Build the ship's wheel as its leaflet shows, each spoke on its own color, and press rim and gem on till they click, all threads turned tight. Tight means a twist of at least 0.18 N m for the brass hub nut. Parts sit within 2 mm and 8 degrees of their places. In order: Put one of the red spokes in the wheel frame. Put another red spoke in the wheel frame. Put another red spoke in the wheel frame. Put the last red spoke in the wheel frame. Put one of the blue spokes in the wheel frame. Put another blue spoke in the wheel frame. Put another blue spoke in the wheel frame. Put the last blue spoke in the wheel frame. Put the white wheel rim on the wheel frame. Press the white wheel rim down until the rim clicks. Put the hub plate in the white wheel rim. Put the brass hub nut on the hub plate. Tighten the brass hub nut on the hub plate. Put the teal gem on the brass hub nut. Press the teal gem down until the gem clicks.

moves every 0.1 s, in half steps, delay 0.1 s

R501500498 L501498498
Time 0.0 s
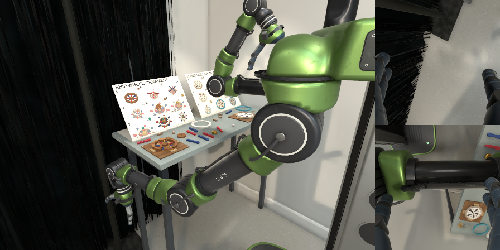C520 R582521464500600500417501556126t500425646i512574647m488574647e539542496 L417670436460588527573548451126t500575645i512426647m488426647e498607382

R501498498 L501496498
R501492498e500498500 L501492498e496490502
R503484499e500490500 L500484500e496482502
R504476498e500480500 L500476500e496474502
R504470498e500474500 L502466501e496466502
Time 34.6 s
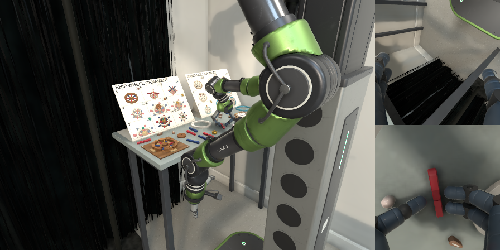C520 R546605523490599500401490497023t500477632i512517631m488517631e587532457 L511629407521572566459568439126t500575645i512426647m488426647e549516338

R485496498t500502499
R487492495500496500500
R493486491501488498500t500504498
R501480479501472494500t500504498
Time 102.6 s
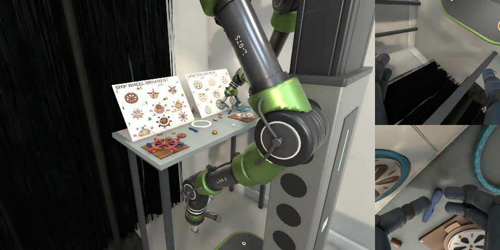C520 R571600592500600500600500509017t500482629i512516631m488516631e591534508 L511652408521572566459568439126t500575645i512426647m488426647e548538338

hold
R501514498500504500500
R501530498500508500500
R501538498
R501534498
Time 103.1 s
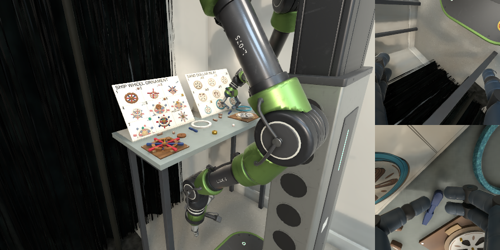C520 R571602592500600499600500507017t500482629i512516631m488516631e591534508 L511652408521572566459568439126t500575645i512426647m488426647e548538338

R501522498
hold
Rt500499501
hold
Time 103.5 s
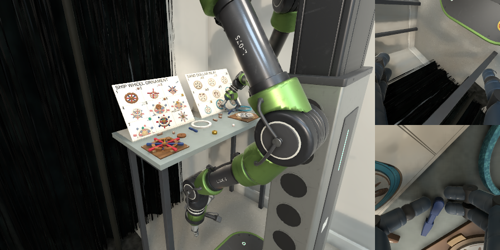C520 R571607592500600500600500506016t500483628i512516631m488516631e591534509 L511651408521572566459568439126t500575645i512426647m488426647e548538338

Rt500499502
hold
Rt500503501i500495500m500495500
Rt500504501
R502504497i500495500m500495500
Rt500504501i500495500m500495500
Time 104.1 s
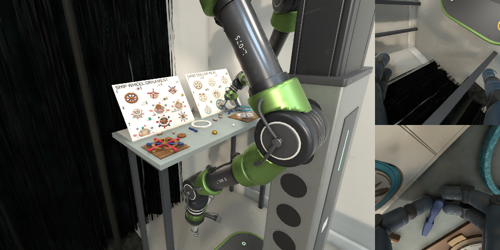C520 R570607592500600500600500506010t500486629i512513631m488513631e591534509 L511652408521572566459568439126t500575645i512426647m488426647e548538338

Rt500499501i500495500m500500499
Ri500495500
Rt500500501i500497500m500499499
Rt500502500i500500499m500496499
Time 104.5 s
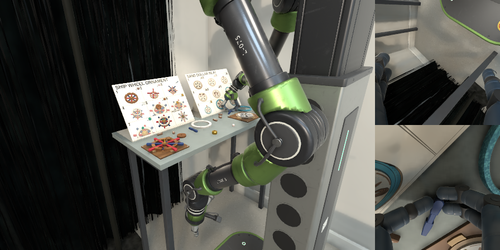C520 R571607592500600500600500506007t500486629i512507631m488513631e591534509 L511652408521572566459568439126t500575645i512426647m488426647e548538338

Rt500503499i500500498
Ri500500499
hold
hold
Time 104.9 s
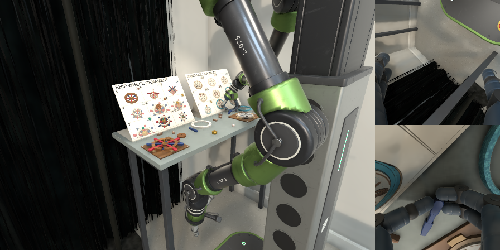C520 R571607592500600500600500506005t500487628i512507629m488512631e591534509 L511652408522572566459568439126t500575645i512426647m488426647e548538338

R502492497
R500482496
R491464488
R479448473500498500500
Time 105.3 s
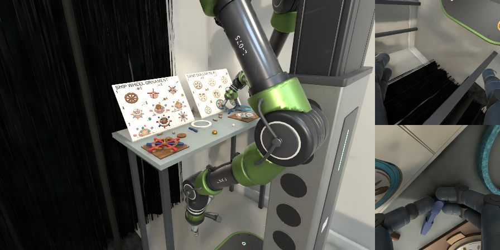C520 R571605592500600500600500505005t500487629i512507630m488512631e591534508 L511652408521572566459568439126t500575645i512426647m488426647e548538338

R459434452500496500500
R441426432500494500500
R422440412500492500500
R412458398498490499500
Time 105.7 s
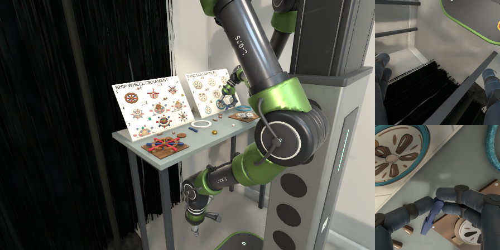C520 R564595584500600500600500508005t500487629i512507630m488512631e589539501 L511651408521572566459568439126t500575645i512426647m488426647e548538338

R404480391498490499500
R401490389498490499500
R401496389497490501500
R402498388497488501500
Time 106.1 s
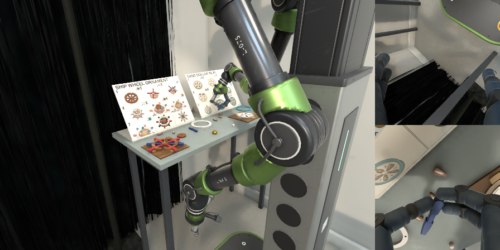C520 R548591567501600500599499513005t500487629i512507630m488512631e585546488 L511652408521572566459568439126t500575645i512426647m488426647e548538338

R403500389499488502500
R403500389499488502500
R403498389499490502500
R402498390498490499500
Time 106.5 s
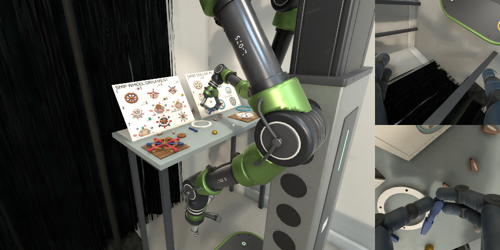C520 R531591548501600499598499520005t500487629i512507630m488512631e582550476 L511652408521572566459568439126t500575645i512426647m488426647e548538338

R402500390498490499500
R401500389497490501500
R403500389499490502500
R402498390499490502500
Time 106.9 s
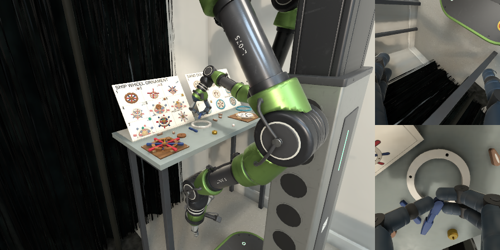C520 R514591530502600499597498526005t500487629i512507630m488512631e581552468 L511652408522572566459568439126t500575645i512426647m488426647e548538338

R403498389499488502500
R402498390499488502500
R402498390499490502500
R402500390497490501500
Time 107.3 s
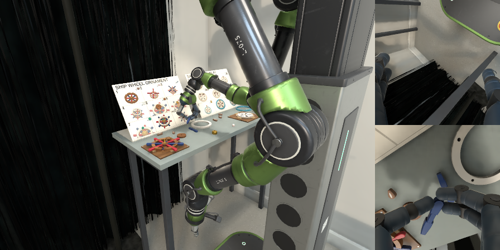C520 R498591512502600499595498532005t500487629i512507630m488512631e578552464 L511652408522572566459568439126t500575645i512426647m488426647e548538338

R403500389497490501500
R404504391497490501500
R416518403499490502500
R430534418499492502500
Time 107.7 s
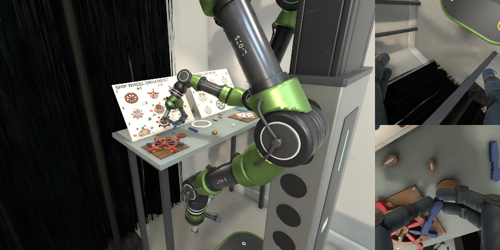C520 R481592494503600498593498538005t500487629i512507630m488512631e572551462 L511652408522572566459568439126t500575645i512426647m488426647e548538338

R451544442499494502500
R469544463
R485530482
hold
